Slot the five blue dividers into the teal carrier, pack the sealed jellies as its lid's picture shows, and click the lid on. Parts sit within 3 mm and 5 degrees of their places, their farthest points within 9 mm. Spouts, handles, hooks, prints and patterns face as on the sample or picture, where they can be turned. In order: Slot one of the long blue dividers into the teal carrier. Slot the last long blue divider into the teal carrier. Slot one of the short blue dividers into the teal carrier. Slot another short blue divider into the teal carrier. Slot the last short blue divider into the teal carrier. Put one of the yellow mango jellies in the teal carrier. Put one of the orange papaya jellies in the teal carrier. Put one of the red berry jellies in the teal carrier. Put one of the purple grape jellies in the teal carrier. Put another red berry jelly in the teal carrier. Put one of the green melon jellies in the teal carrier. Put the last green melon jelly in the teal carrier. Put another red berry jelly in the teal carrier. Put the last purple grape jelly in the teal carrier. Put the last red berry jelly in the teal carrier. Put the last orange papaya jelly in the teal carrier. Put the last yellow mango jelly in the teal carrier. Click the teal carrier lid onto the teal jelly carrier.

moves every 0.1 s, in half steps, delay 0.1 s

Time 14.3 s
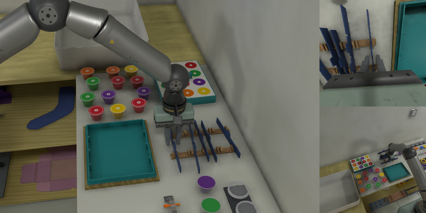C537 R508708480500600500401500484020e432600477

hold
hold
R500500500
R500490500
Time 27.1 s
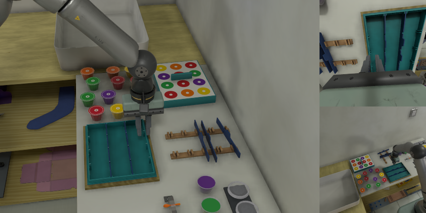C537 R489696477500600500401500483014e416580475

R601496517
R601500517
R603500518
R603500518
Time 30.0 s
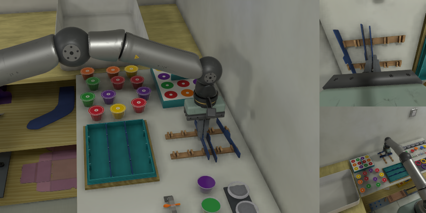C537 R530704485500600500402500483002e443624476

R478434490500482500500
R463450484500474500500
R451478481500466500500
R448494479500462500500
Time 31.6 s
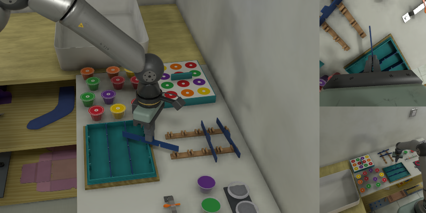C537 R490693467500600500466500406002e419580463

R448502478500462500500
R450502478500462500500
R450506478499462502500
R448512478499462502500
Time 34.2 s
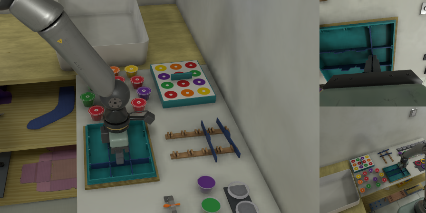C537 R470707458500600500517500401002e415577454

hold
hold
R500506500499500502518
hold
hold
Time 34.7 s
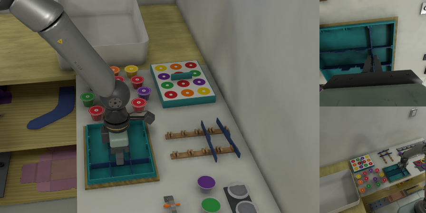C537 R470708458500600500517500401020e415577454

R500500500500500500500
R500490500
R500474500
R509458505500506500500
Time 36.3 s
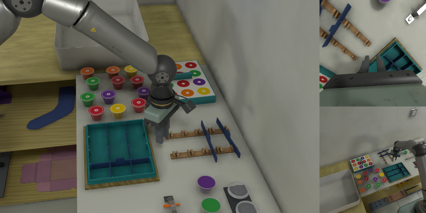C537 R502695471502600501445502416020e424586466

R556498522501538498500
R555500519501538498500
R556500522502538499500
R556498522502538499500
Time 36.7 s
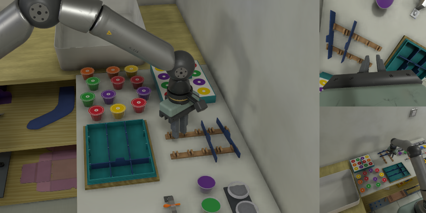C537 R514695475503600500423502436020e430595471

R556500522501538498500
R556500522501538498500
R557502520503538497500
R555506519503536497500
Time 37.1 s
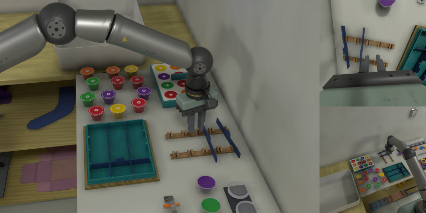C537 R527694480504600500408504461020e437608474

R551510518502534499500
R538514514502524499500
R519516505501512498500
R506510502
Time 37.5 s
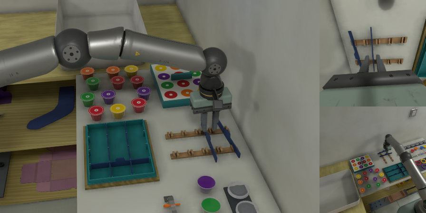C537 R536697484505600501402505482020e444626475

hold
hold
hold
hold
R500518500
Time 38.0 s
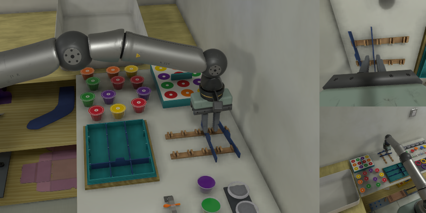C537 R536698484505600501402505482020e444626475

R500534500
R500540500499500502500
R498532499
R500520500
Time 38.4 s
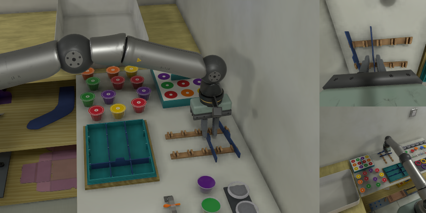C537 R536704484505600501402505482020e444629475

R500506500
hold
hold
hold
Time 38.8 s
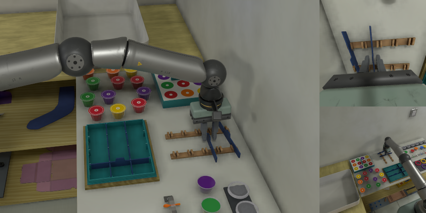C537 R536706484505600501402505482020e445630475

R500500500500500500480
hold
hold
hold
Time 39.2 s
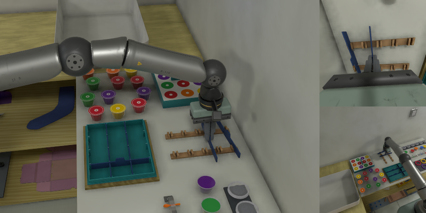C537 R536706484505600501402505482002e445630475

R500498500
R500482500
R498464499
R486444498500492500500
R474434497499482502500
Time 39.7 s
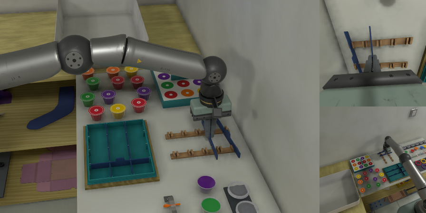C537 R536702484505600501402505482002e444628475

R458450495499472502500
R446478492498466501500
R440494492498462501500
R440498492498460501500
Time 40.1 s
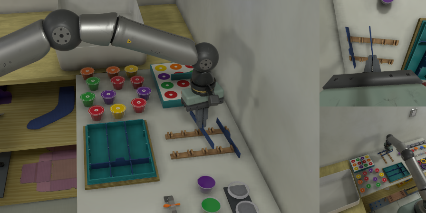C537 R527692482504600501407504464002e438610475

R441502490498460501500
R440502492499462502500e468446481
R442502492499462502500
R442502491499462502500
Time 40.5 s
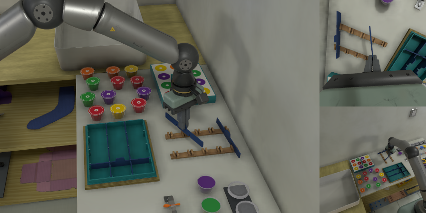C537 R514693481503600501422503438002e430596473

R441502490498462501500
R441502490498462501500
R441500490499462502500
R442500491499462502500
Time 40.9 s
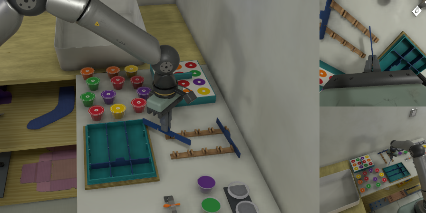C537 R501693478503600500444502417002e423586470

R442502491499462502500
R441502490499462502500
R441502490499462502500
R442502492499460502500
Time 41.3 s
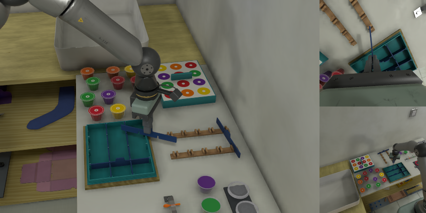C537 R488693476502600501470501405002e416579466

R442504491498460501500
R442506491499462502500
R442512491499464502500
R448520492499466502500
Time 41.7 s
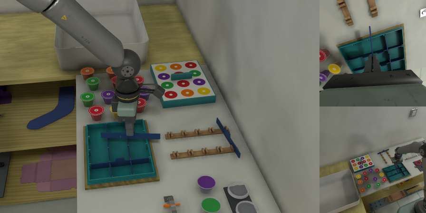C537 R475694474501600500500500400002e410573462

R466524495499478502500
R486524498
R496518499500498500500
R500508500
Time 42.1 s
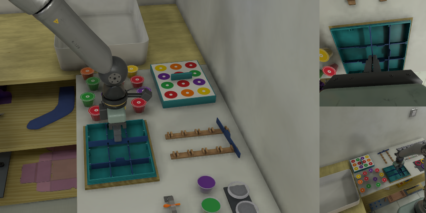C537 R467699473500600500517500401002e409572461

hold
hold
hold
R500504500
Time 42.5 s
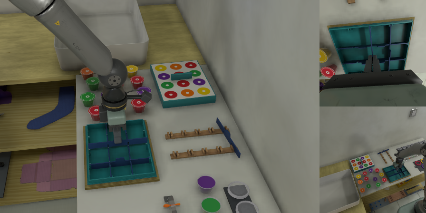C537 R467700473500600500517500401002e409573461

R500510500
R499518502
R499522502
R500522500
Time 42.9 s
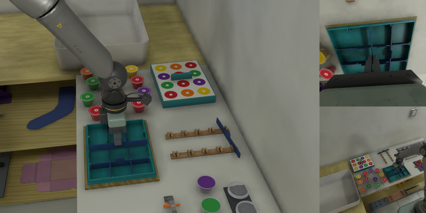C537 R467703473500600500517500401002e411574461

R500520500
R500516500
R500514500
R500516500
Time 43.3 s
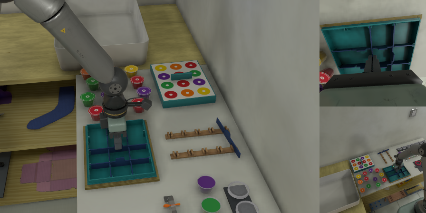C537 R467707473500600500517500401002e413576462

R500522500
R500516500
R500508500
R500506500
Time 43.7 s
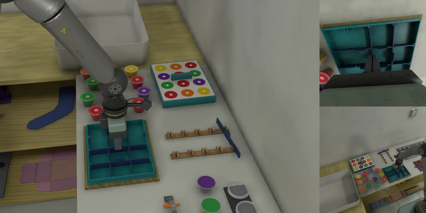C537 R467707473500600500517500401002e414576462

hold
hold
R500506500500500500518
hold
hold
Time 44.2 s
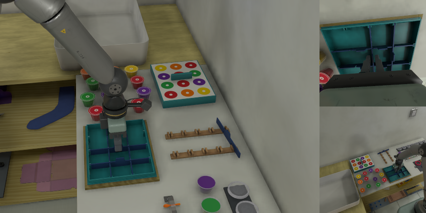C537 R467707473500600500517500401020e414576462

hold
R502490501
R502474501
R512458501501506498500
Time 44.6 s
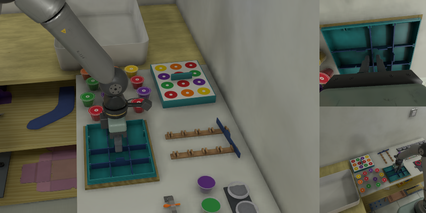C537 R468705473500600500517500401020e412575462

R532448505501516496500
R553454510501526496500
R565474513504534495500
R573492514504536493500
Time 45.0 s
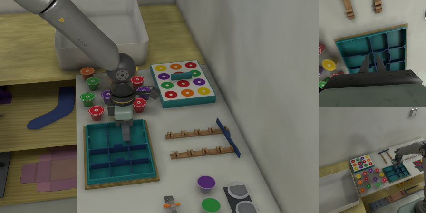C537 R476696475503600501502501400020e410574462

R573496512504536493500
R574498512504536493500
R573500514506536491500
R573500514506536491500
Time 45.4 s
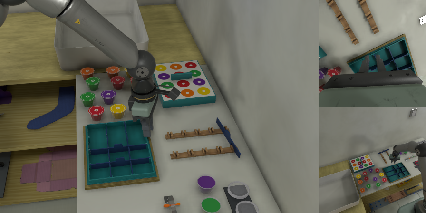C537 R492695478508600502475505403020e417579466

R573498514506536493500
R573498514506536493500
R574500512508536492500
R574500512508536492500
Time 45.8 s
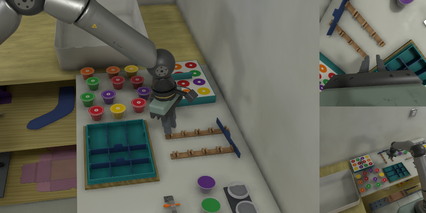C537 R510695481515599505447512416020e425589470

R573500514508534494500
R573498514508534494500
R573498514510536494500
R573500514510536492500
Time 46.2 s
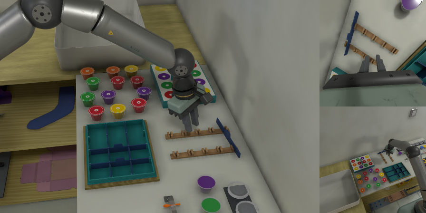C537 R524695483520598506429519432020e431596472

R573500514510534492500
R574500512512534493500
R574502510512536495500
R570506511512534495500
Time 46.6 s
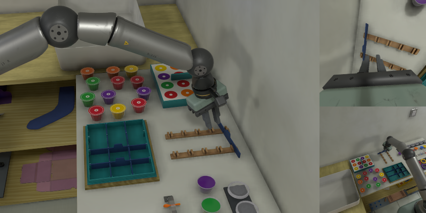C537 R541695486526596508415527455020e438610474

R561510511510528494500
R542512507507520496500
R520514503
R508510502
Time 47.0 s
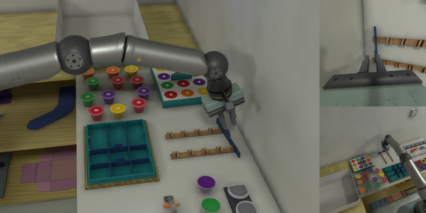C537 R551697488530595509409531473020e444629474

R502504501501500498500
hold
hold
hold
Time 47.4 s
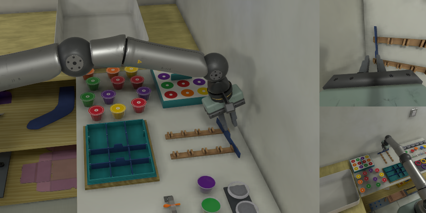C537 R552698488531595509409532473020e445630474

R502516501
R501528498
R501534498
R500526500
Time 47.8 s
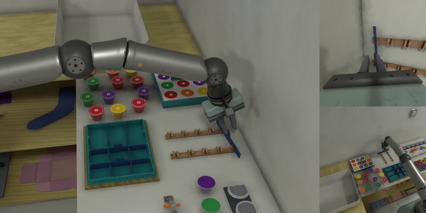C537 R552702488530595509409532473020e445632474

R502514501
R500504500
hold
R500500500
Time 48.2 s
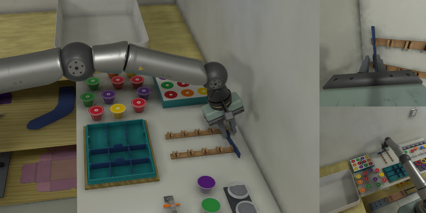C537 R552705488531595509409532473020e445633474

hold
R500500500500500500480
hold
hold
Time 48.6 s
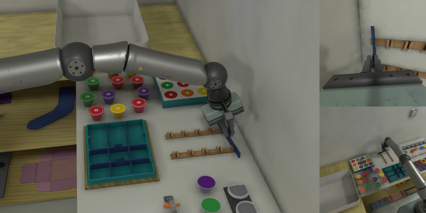C537 R551705488530595509409531473004e445633474

hold
R506496502
R508482502
R506462502
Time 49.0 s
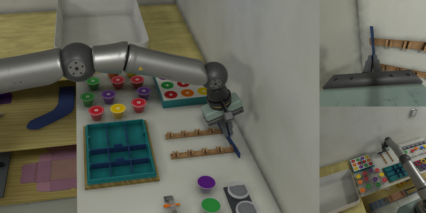C537 R551705488529595508408530473004e445634474

R493430502499494496500
R477402502497486495500
R448398502492474498500
R434480501488468505500
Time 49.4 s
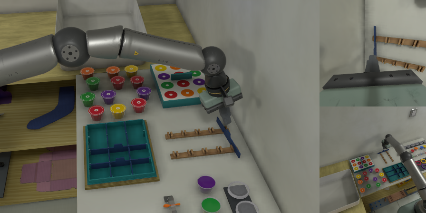C537 R547691488529595508411530466000e443623474

R458510501493478504500
R485508500
hold
hold
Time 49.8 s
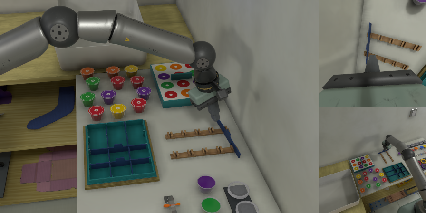C537 R540691488526596508415527454000e438610476

hold
R505508514502504501520
R511516530504510499500
R518530555509518498500
R524540571511524499500
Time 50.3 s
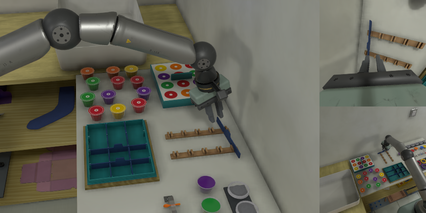C537 R541692491526596508414527458020e439613477

R522554564511520499500
R517558544507514498500
R509546519504508499500
R502532507
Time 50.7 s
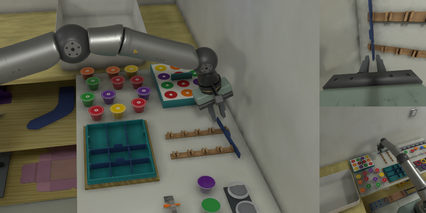C537 R546703504529595511409531473020e442627482

R500514500
R500504500
hold
hold
